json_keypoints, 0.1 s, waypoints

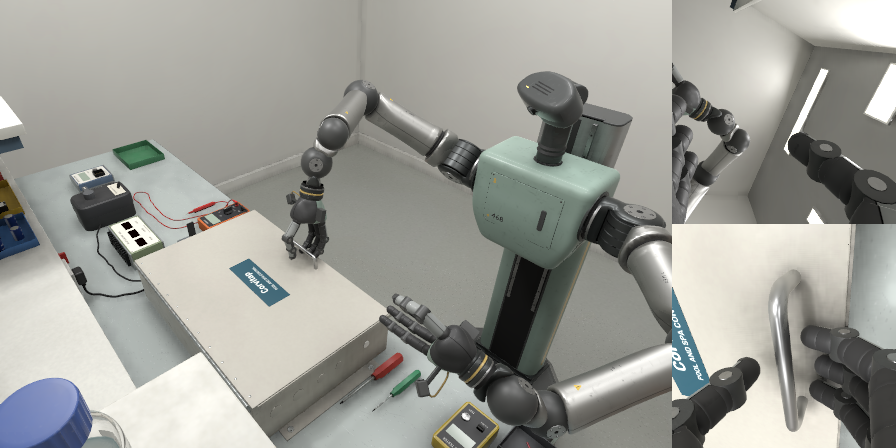R 609 -317 153, 33 10 -94, -94 3 -33, 38, tips 0 -27 145, 23 21 145, 0 30 145, -23 26 147. L 682 72 306, 19 -90 38, 33 42 84, 68, tips 0 12 144, 23 -75 146, 0 -74 147, -23 -73 147. Camera 1138 431 874, -54 -62 -57, -75 66 -1
{"right": {"points": [569.7, -328.6, 265.7, 637.0, -317.6, 162.7, 581.8, -315.9, 143.4], "thumb": [0.0, -26.6, 144.8], "index": [23.0, 20.6, 145.4], "middle": [0.0, 29.5, 144.5], "ring": [-23.0, 25.6, 146.6]}, "left": {"points": [658.4, 181.0, 260.5, 696.3, 91.1, 343.1, 667.1, 53.7, 268.8], "thumb": [0.0, 12.1, 144.5], "index": [23.0, -75.1, 145.7], "middle": [0.0, -73.8, 146.6], "ring": [-23.0, -72.7, 147.1]}}

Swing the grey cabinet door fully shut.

{"right": {"points": [569.0, -329.3, 261.6, 638.2, -318.8, 159.0, 577.7, -316.7, 138.4], "thumb": [0.0, -26.6, 144.9], "index": [23.0, 31.4, 147.4], "middle": [0.0, 35.4, 145.2], "ring": [-23.0, 25.9, 146.7]}, "left": {"points": [658.6, 180.3, 260.6, 696.4, 90.1, 342.8, 667.4, 53.2, 269.2], "thumb": [0.0, 13.0, 144.2], "index": [23.0, -75.4, 145.8], "middle": [0.0, -73.6, 147.2], "ring": [-23.0, -72.3, 147.2]}}
